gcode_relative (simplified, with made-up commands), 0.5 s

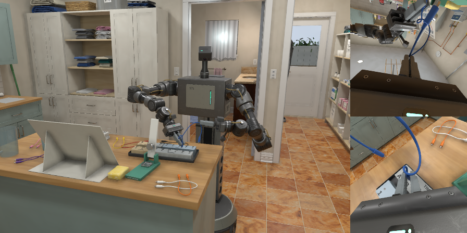R 618 77 96, 30 70 -65, 93 -38 1, 10. L 565 176 214, 39 -91 14, 92 39 0, 2. Base. Camera 1962 681 631, -87 -42 -25, -43 90 0

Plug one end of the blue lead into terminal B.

T1 G91 G1 X1.3 Y2.3 Z-14.4 A0.0 B0.0 C0.0 S0.0
T2 G91 G1 X-0.1 Y4.3 Z-5.3 A0.0 B0.0 C-0.3 S3.7
